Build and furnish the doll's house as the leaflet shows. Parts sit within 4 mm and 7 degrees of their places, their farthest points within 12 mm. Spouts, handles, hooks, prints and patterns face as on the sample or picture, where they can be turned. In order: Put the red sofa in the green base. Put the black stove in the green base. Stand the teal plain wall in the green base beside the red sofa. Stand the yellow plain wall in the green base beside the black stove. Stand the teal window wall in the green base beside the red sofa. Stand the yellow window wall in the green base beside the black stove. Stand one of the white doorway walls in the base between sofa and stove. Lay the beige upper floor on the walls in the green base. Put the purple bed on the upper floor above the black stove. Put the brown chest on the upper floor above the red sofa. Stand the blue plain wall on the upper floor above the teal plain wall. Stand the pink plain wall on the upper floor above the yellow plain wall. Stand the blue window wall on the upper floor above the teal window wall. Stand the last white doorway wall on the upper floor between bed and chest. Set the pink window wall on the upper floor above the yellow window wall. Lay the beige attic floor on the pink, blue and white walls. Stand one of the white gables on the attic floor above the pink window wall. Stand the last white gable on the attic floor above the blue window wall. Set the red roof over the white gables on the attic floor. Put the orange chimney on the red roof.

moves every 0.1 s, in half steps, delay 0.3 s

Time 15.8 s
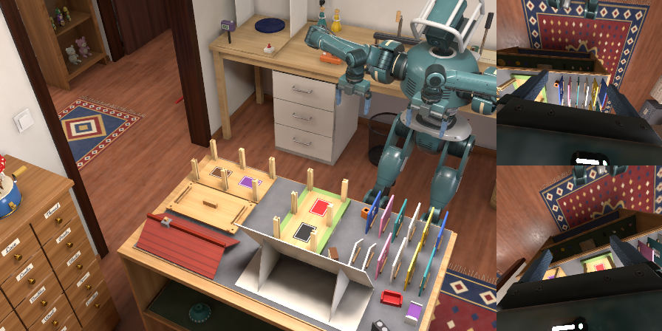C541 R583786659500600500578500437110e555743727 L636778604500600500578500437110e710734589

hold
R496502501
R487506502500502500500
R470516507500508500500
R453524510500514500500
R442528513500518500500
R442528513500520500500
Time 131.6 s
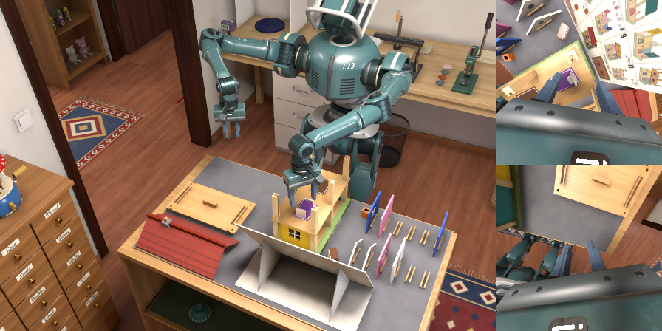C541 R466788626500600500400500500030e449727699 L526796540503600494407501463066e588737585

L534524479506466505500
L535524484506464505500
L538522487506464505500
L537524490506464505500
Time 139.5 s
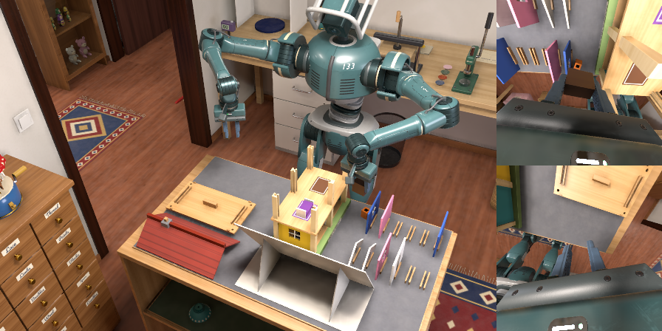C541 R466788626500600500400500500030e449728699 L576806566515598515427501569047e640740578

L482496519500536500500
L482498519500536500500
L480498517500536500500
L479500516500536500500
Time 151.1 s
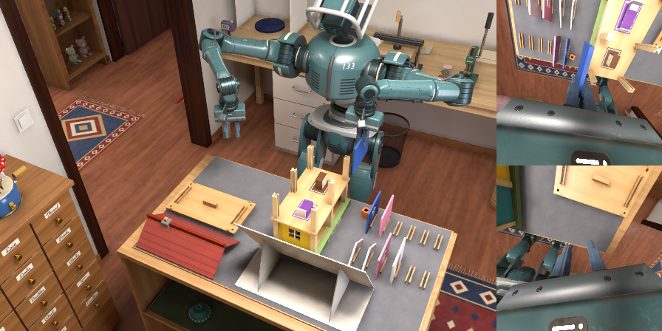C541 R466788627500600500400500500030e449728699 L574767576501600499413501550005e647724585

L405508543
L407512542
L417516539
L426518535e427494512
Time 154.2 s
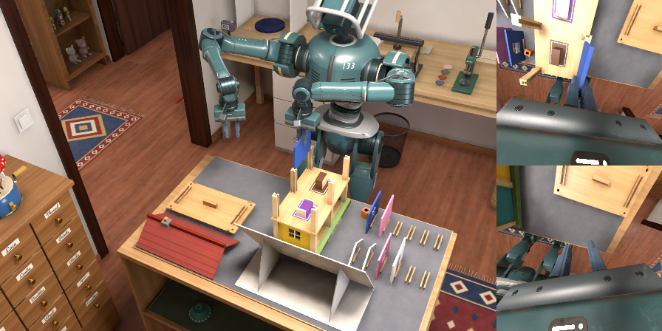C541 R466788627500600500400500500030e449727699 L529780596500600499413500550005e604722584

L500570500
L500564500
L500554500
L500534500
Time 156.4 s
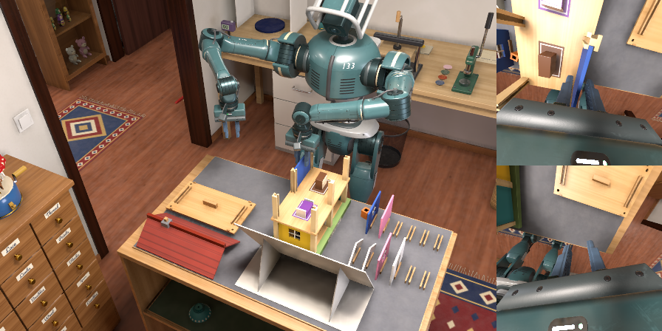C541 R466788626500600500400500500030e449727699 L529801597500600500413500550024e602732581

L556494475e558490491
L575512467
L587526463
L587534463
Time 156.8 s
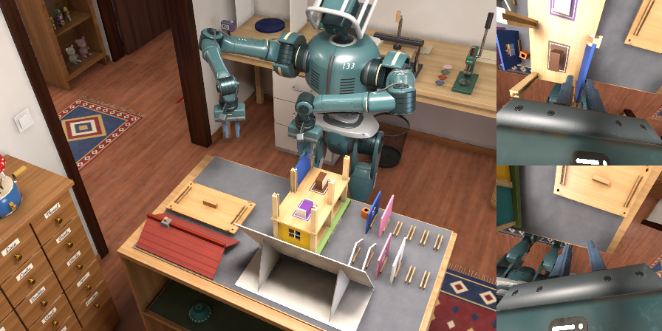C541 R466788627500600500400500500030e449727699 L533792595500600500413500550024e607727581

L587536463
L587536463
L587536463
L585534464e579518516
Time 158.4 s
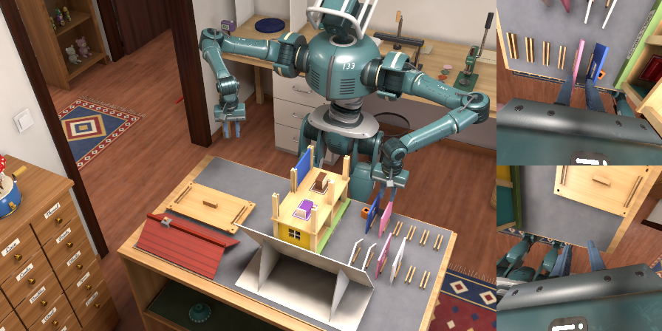C541 R466788626500600500400500500030e449727699 L602822566500600500413500550024e670747592

hold
L500500500
L500502500
L500512500
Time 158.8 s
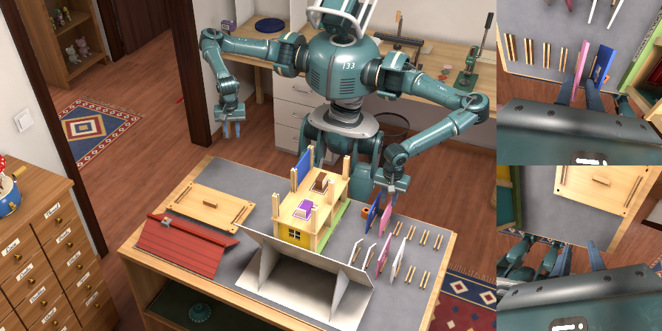C541 R466788627500600500400500500030e449727699 L603826565501600499413501550024e669747592

L500526497
L500542497
L500552497
L500542500
L500526500
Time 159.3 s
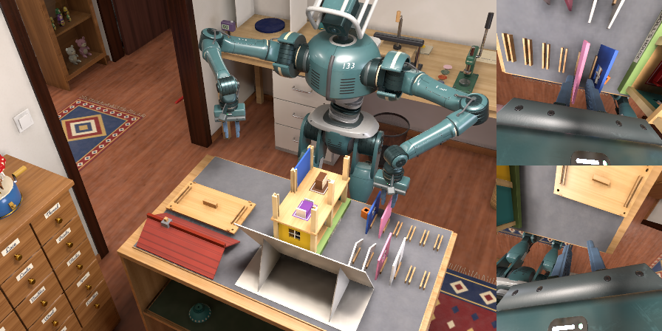C541 R466788627500600500400500500030e449727699 L603829565501600500413501550024e669748591

L500512500
hold
hold
L500500500500500500476
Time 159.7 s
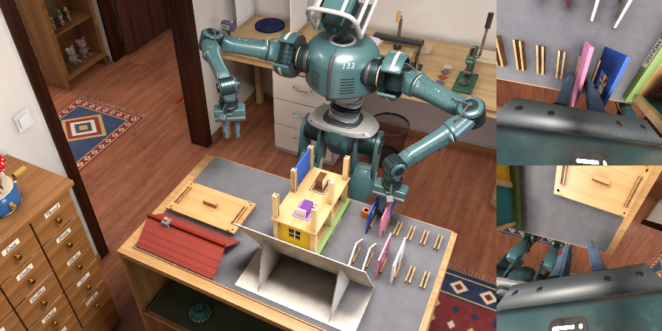C541 R466788626500600500400500500030e449727699 L603838565501600500413501550024e667750589

hold
hold
hold
hold
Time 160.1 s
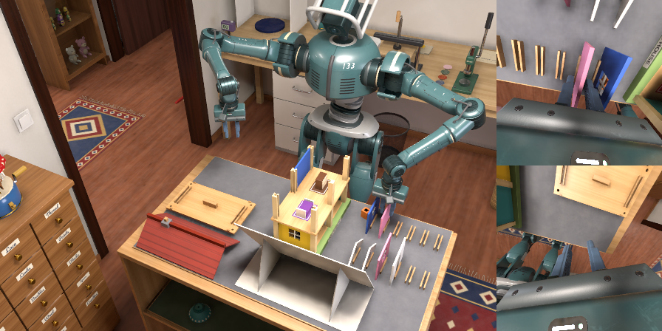C541 R466788626500600500400500500030e449727699 L603838565500600500413501550017e666750589

hold
L501498502
L501486502
L500472500
L496454501
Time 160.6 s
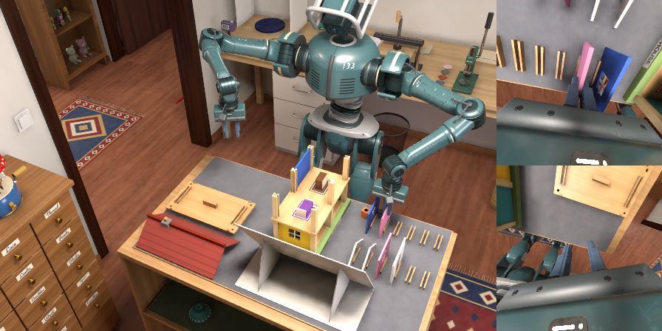C541 R466788626500600500400500500030e449727699 L603838565500600500413501550005e666750589

L490436500
L478418501e494472499
L464408502
L452404503
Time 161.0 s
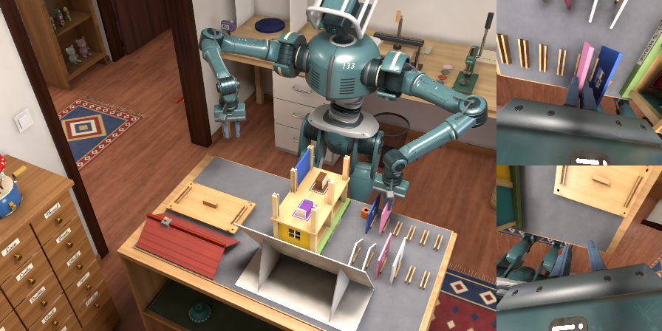C541 R466788626500600500400500500030e449727699 L602830565500600499413501550005e668749590

L447408502
L441412501
L440414503
L435414503e443456480
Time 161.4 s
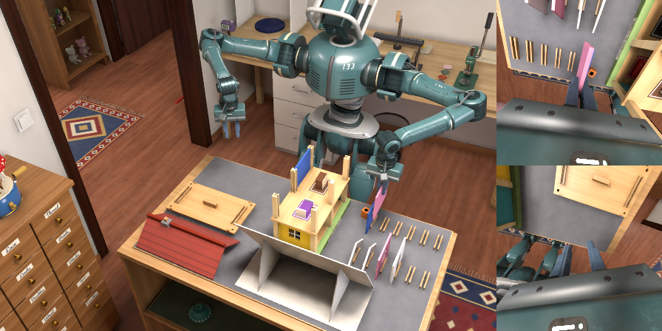C541 R466788626500600500400500500030e449728699 L594810565500600499413501550005e666743589

L432416503e438450484
L430420500
L426422501
L421428501
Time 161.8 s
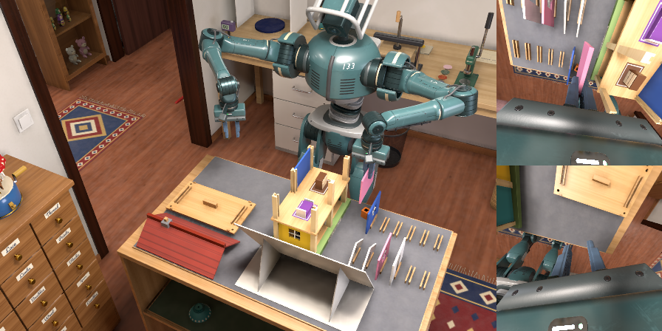C541 R466788626500600500400500500030e449727699 L580791566501600499413501550005e655734585

L417434502
L411442501
L406450500
L400466500
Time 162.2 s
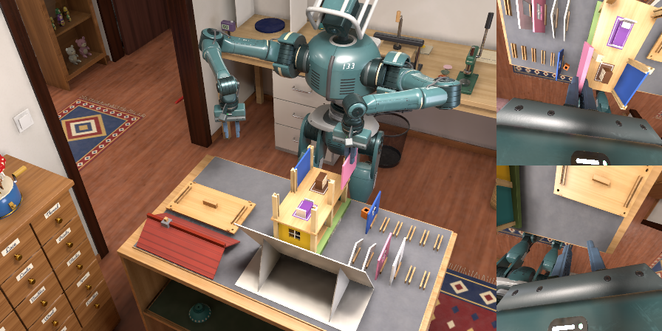C541 R466788626500600500400500500030e449727699 L564775566501600500413501550005e639725582

L396480500
L393494500
L394508499
L402518498
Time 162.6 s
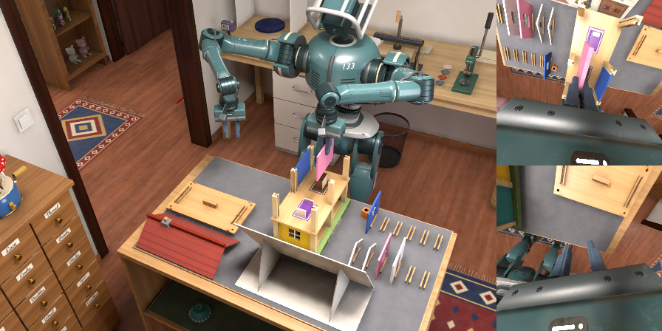C541 R466788626500600500400500500030e449727699 L542766566501600500413501549005e618719582

L412524498
L436528498
L460530497
L480528497
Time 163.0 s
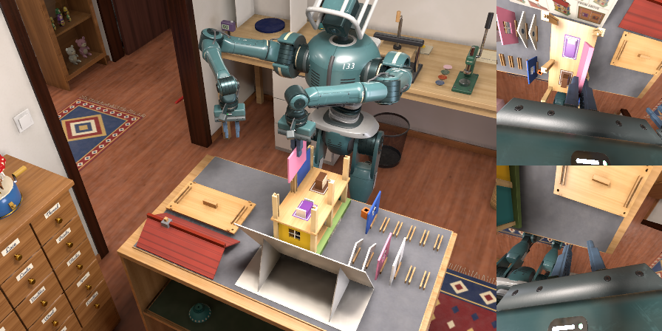C541 R466788626500600500400500500030e449727699 L520767566501600500413501549005e594721587

L493524498
L499514498
hold
hold
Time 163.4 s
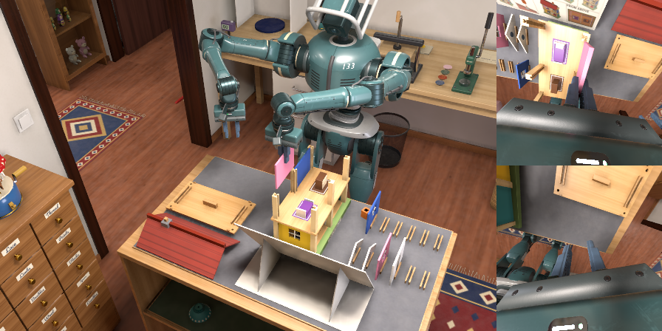C541 R466788626500600500400500500030e449727699 L512773566501600499413501550005e583726591

L500500500
L500502500
L500504500
L502508499500502500500
L500510497
L500510497
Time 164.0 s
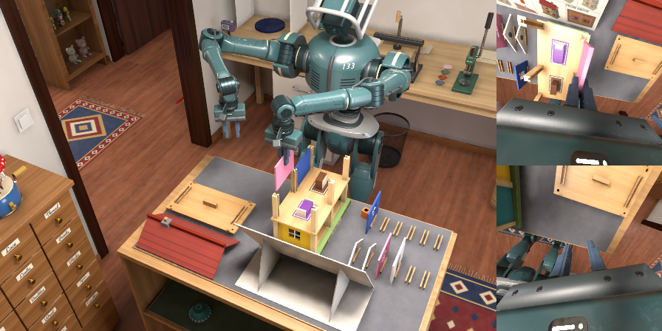C541 R466788626500600500400500500030e449727699 L512775566501600499413501550005e583727591

L499510498
L500510500
L500510500
L500508500
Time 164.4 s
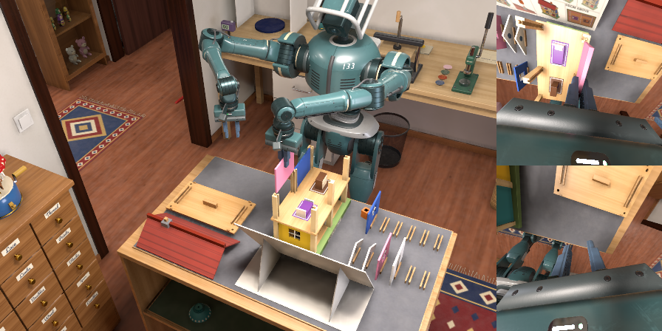C541 R466788626500600500400500500030e449727699 L512777566500600499414501550005e583728590

L500506500
hold
hold
hold
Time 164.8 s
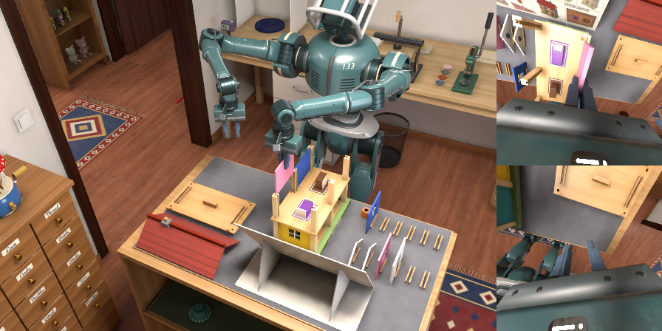C541 R466788626500600500400500500030e449727699 L512779566500600499414501550005e583729590

L500510500
L500522500
L500542500
L500558500e504518492
L500570500
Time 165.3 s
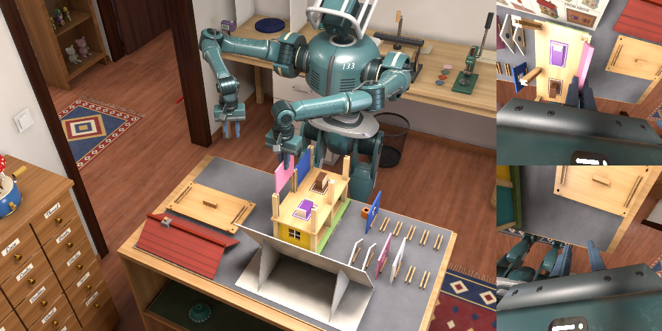C541 R466788627500600500400500500030e449727699 L512780566500600499414501550005e584729589

L500570500
L500564500
L500552497
L500534497
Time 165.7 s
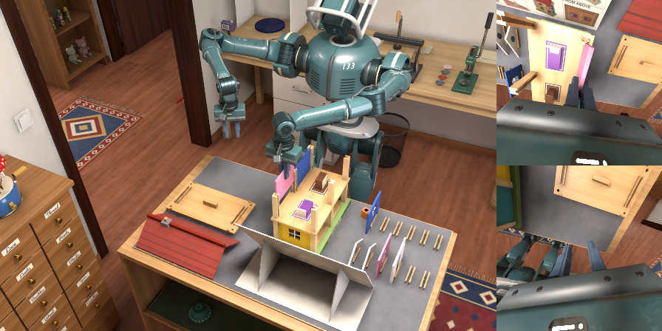C541 R466788626500600500400500500030e449727699 L512792566501600499414501550005e584733588

L500520500
L500508500
hold
hold
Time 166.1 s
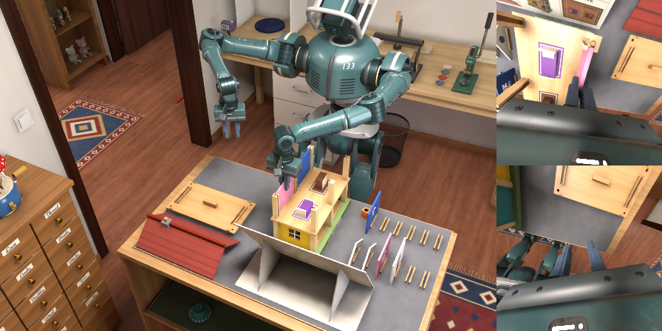C541 R466788627500600500400500500030e449727699 L512803566500600499414501550005e584739586

L500500500500500500519
hold
hold
L500500500
